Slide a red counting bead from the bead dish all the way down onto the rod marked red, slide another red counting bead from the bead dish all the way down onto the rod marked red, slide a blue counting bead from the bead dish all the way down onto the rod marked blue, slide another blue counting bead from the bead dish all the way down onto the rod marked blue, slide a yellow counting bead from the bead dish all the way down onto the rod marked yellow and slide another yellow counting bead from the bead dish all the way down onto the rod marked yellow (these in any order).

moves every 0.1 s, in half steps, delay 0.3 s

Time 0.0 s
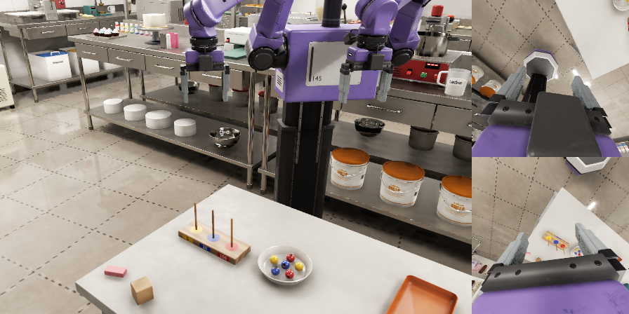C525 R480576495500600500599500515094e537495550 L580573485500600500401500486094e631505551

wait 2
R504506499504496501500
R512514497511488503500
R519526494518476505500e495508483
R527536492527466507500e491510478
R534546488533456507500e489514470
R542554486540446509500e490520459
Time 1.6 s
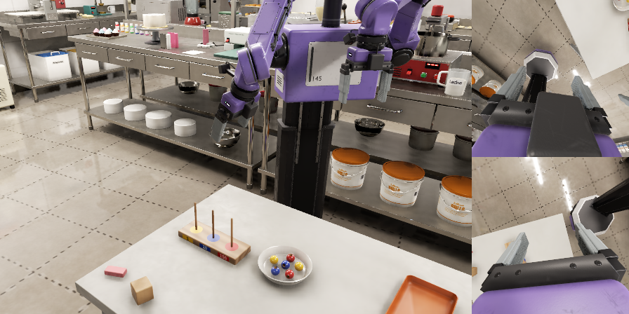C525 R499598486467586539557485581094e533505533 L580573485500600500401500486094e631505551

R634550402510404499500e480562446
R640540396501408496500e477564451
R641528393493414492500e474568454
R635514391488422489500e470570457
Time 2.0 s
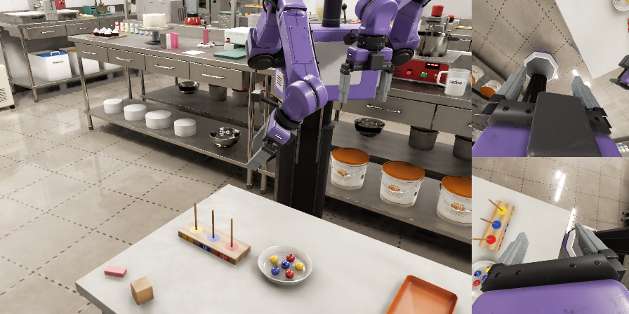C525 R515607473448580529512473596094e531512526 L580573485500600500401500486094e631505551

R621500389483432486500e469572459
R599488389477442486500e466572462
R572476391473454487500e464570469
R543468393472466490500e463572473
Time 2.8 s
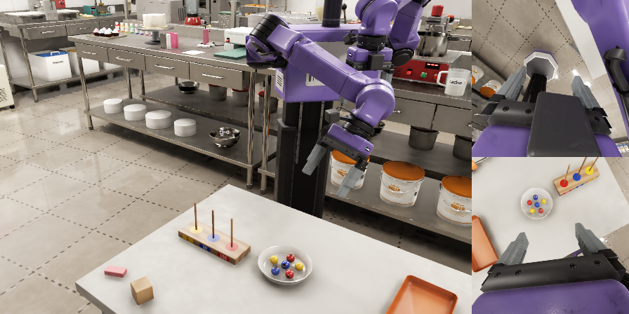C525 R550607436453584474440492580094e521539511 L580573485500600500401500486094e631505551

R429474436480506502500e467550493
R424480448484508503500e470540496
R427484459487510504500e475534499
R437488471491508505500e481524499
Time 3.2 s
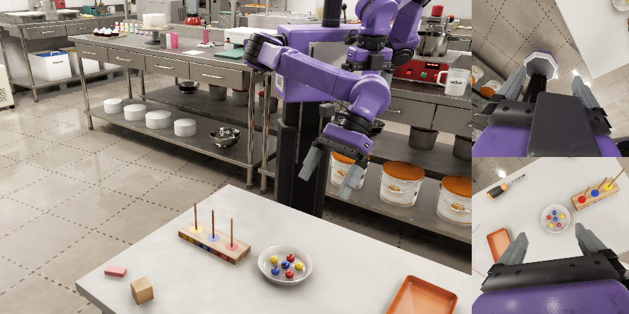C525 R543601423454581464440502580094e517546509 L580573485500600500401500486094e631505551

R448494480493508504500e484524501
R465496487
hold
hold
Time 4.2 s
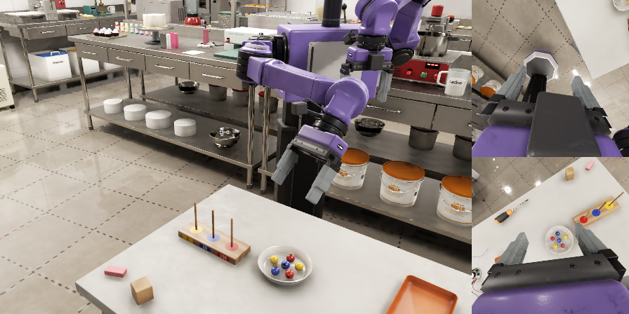C525 R528599416450577460445507583094e512554509 L580573485500600500401500486094e631505551

R500536500e500536500 L501536502e500534500
R500554500e500548500 L500552500e500548500
R500564500e500556500 L500564500e500554500
R500562500e500556500 L500562500e500556500
R500558500e500556500 L500560500e500556500
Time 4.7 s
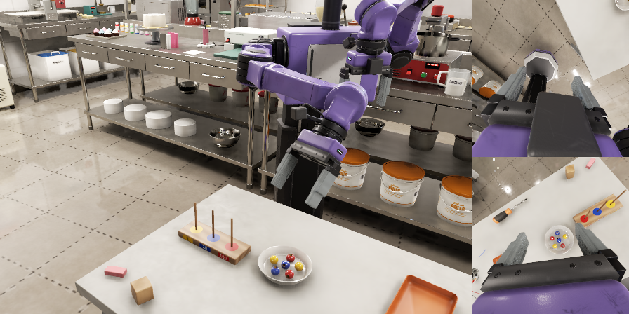C525 R528602416450577460445507583094e512557509 L580576485500600500401500486094e631507551

R501556502e500556500 L500556500e500556500
R501552502e500556500 L500552500e500554500
R500552500e500554500 L500552500e500552500
R500550500e500552500 L500550500e500552500
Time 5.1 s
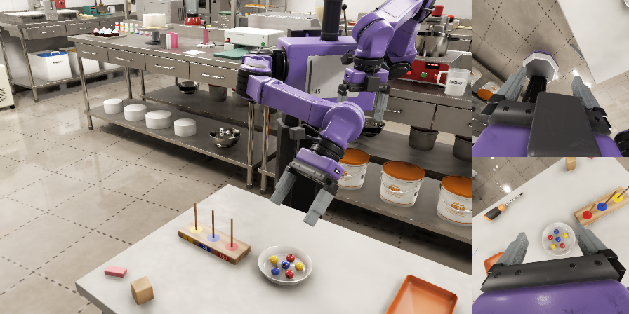C525 R528613415450577460445507583094e512566509 L580587485500600500401500486094e631516551

R500550500e500552500 L501550502e501552502
R500542500e500550500 L501542502e501552502
R500528500e500536500 L501528502e501540502
hold
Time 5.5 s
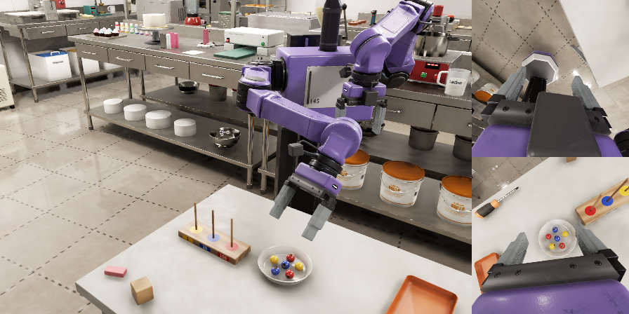C525 R528622416450577460445507583094e512577509 L580597485500600500401500486094e631527551

hold
hold
hold
hold
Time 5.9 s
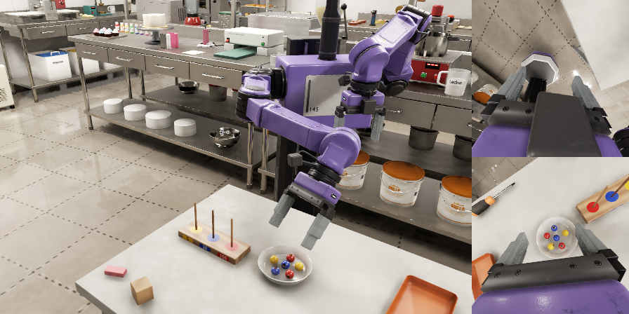C525 R528626415450577460445507583094e512582509 L580600485500600500401500486094e631532551

hold
hold
L500500500
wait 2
R498510499500500500460
R495522497501500498460
R489542493504500493460
R485554490507500489471
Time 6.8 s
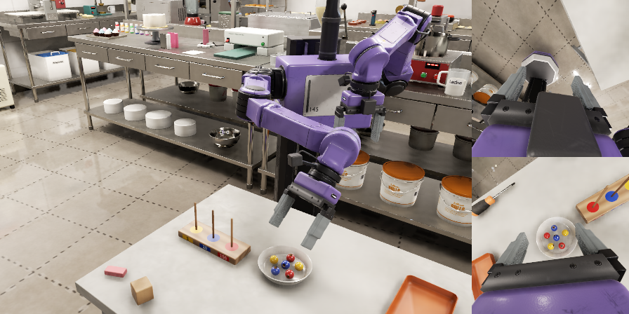C525 R528626415450577460445507583093e512582509 L580600485500600500401500486094e631532551

R485554490505500490500
R489542493504500493500
R494526495
hold
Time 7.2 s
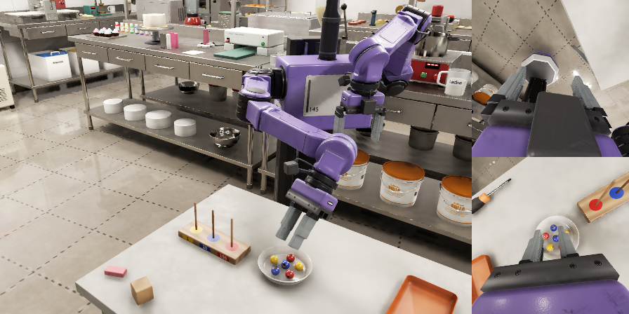C525 R527631415452579462445507583024e512584509 L580600485500600500401500486094e631532551

R500502500
hold
hold
hold
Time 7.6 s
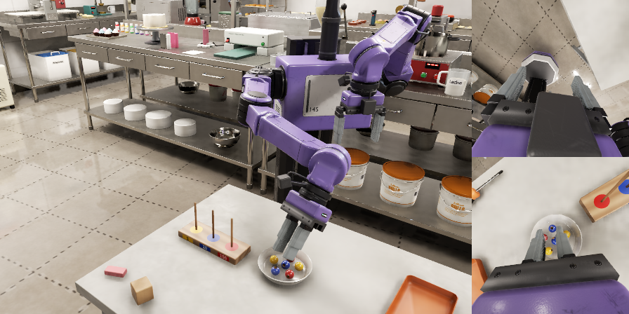C525 R525637413454581464446507584024e513586508 L580600485500600500401500486094e631532551

hold
R488506493
R476514488501500498500
R468532484
R470542484
R481544487
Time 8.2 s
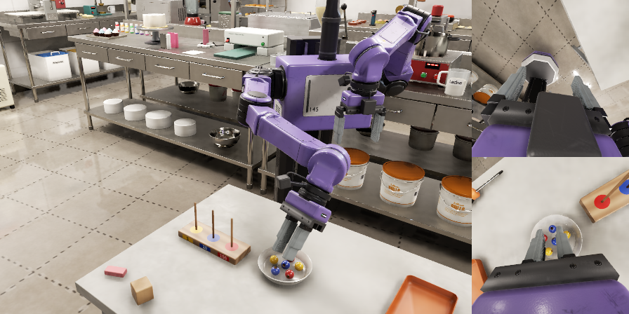C525 R525637413454581463446507584024e513586508 L580600485500600500401500486094e631532551

R491536492500498500500
hold
R500510500
hold
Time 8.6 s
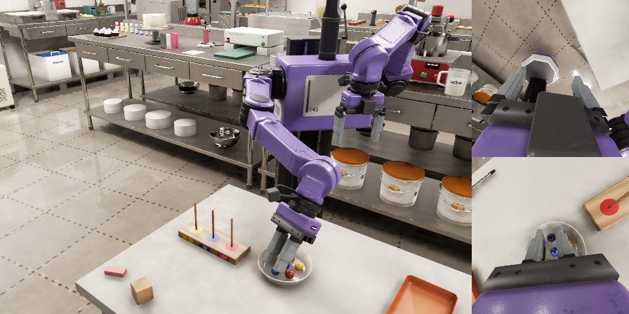C525 R520644411455582464446507584024e515589508 L580600485500600500401500486094e631532551

R500502500500500500488
R500500500
hold
hold
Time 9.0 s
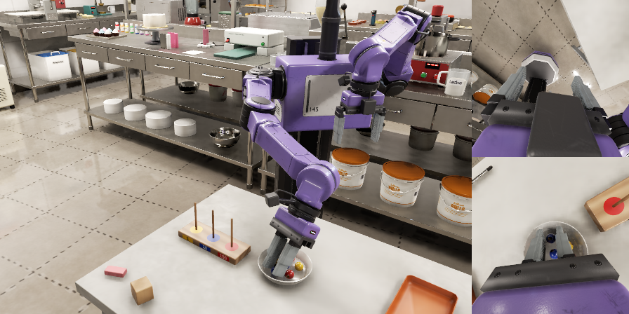C525 R520646410456582464445507583024e515590508 L580600485500600500401500486094e631532551

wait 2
R501486502
R497472503e484494503
R487446512
R471426523500502500500
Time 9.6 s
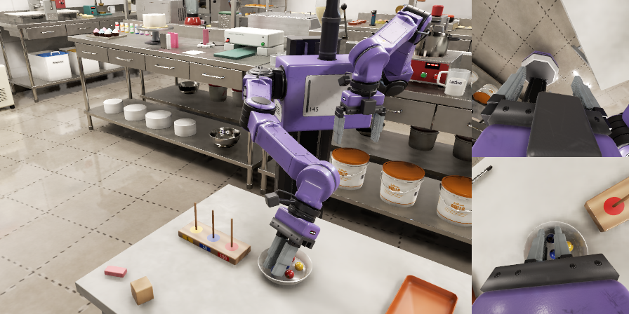C525 R520646410456582464445507583019e515590508 L580600485500600500401500486094e631532551

R449412540500504500500
R427410557
R408418571502506499500e373464544
R398424578504506499500e375472556
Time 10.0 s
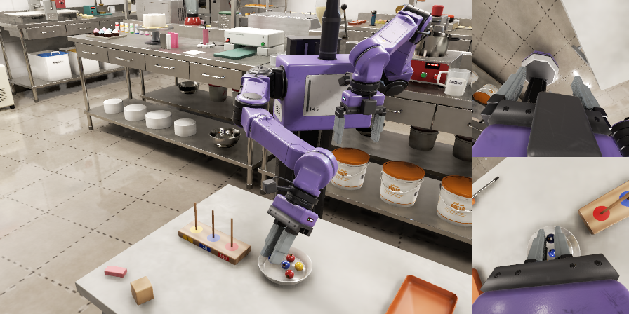C525 R518637412456582464445507583019e510587509 L580600485500600500401500486094e631532551

R393434582503508497500
R393444584504508499500
R402464577
R416486567502506499500
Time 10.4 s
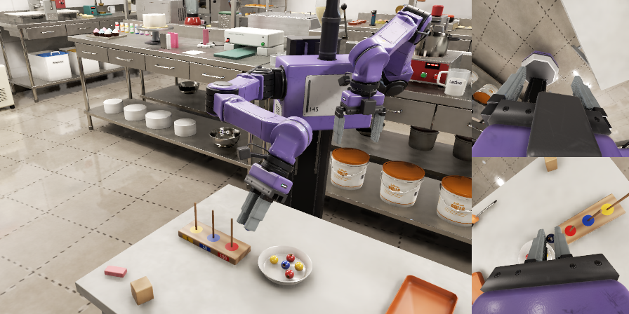C525 R503623424455582465447508585019e490581515 L580600485500600500401500486094e631533551

R441510547
R466524527
R486524510
hold
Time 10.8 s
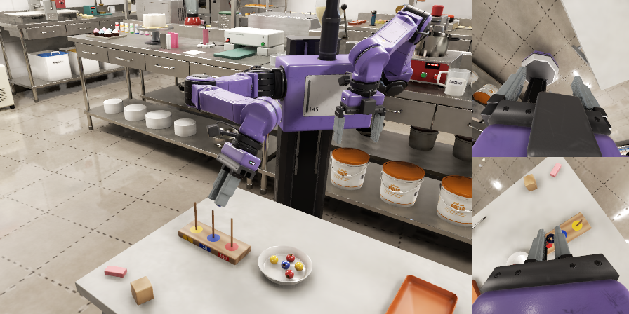C525 R487617436454582466450508586019e473578526 L580600485500600500401500486094e631533551

hold
R499500502
hold
hold
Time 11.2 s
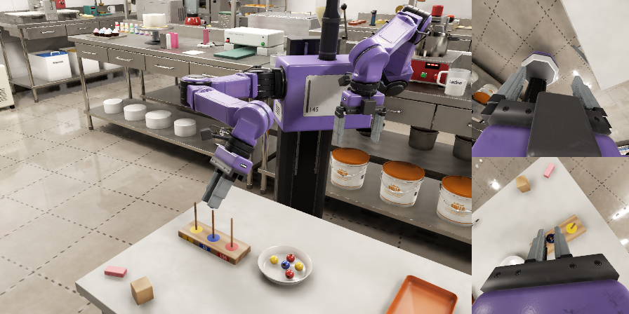C525 R485621438454583467451507587019e470579530 L580600485500600500401500486094e631533551

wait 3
R500500500502500501500
R502504499505502503500
R502506499
R502510499
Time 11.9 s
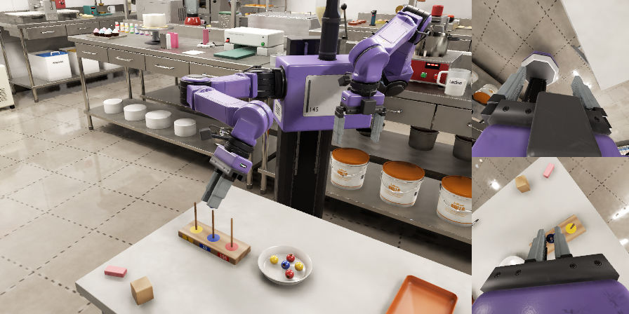C525 R484621438454583467451507587019e469579530 L580600485500600500401500486094e631533551

R500512500502500501500
R500514500e501512498
R500514500
R500514500
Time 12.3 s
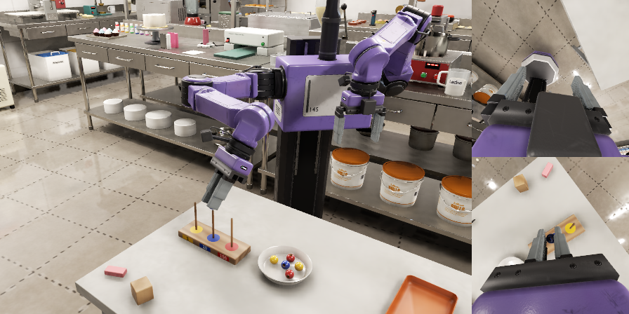C525 R485622438453583470452505587019e470579529 L580600485500600500401500486094e631533551

R500512500
hold
hold
hold
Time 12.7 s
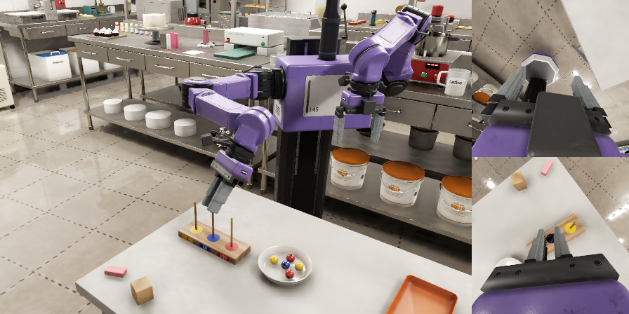C525 R484624438453583470451504587019e471581528 L580600485500600500401500486094e631533551

R500508500
R500518500
R500534500
R500548500
R500566500
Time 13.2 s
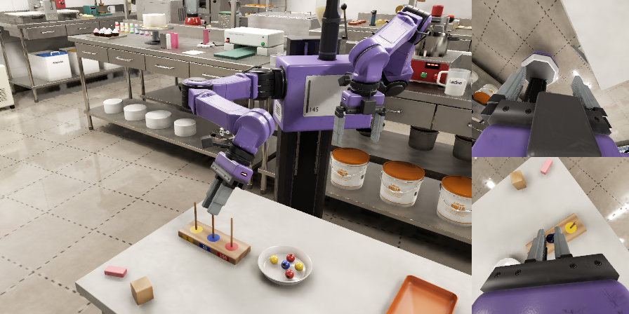C525 R485625438453583470451504587019e471581528 L580600485500600500401500486094e631533551

R500574500
R502564499
R501548502500500500510
R501526502499500498506
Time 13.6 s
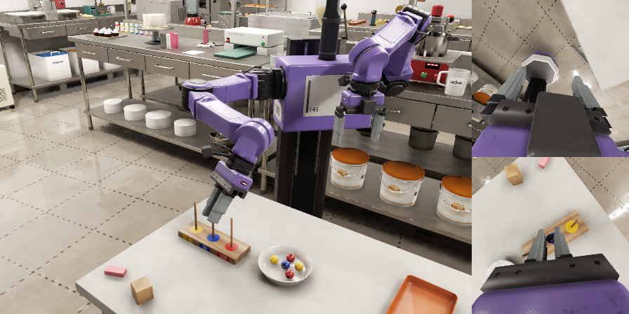C525 R484632438453583470452504587019e471583528 L580600485500600500401500486094e631533551

hold
hold
hold
hold
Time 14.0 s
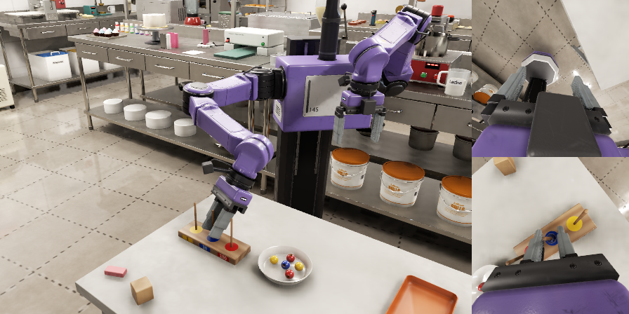C525 R485642438453583470452504587025e471585528 L580600485500600500401500486094e631533551

R502486499e498504501
R502468499
R500436500
R500406500
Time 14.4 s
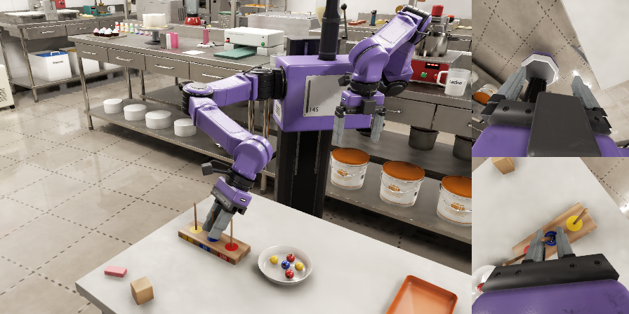C525 R485642438453583470452504587025e471585528 L580600485500600500401500486094e631533551

R504380499498502499500
R510374497496506495500e508460498
R524394491494514481500e514470492
R539426482490524467500
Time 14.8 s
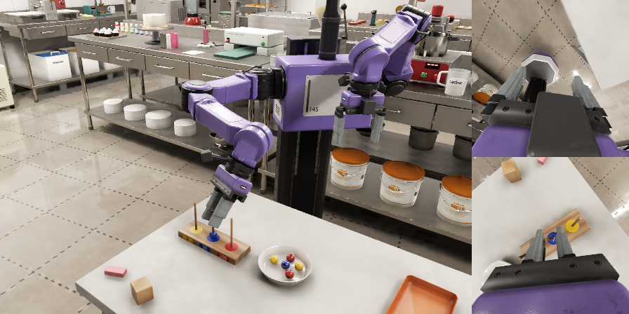C525 R484631438453583470452504587025e470583528 L580600485500600500401500486094e631532551

R555464473486536452500
R568496467485546442500
R575522465486552433500
R581538463490556432500
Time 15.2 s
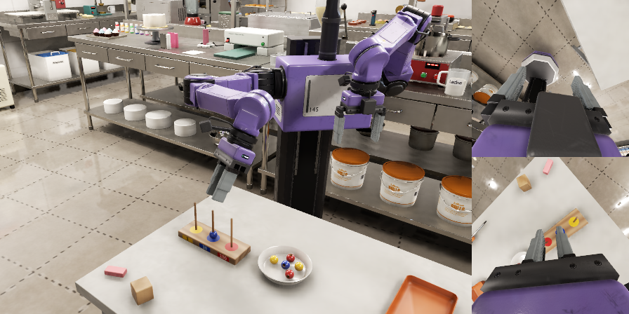C525 R489615436461587470461513591025e472578527 L580600485500600500401500486094e631533551

R580550461494558431500
R580556461498558432500e527528479
R580560461502558430500e529534477
R579564464507558431500e529544477
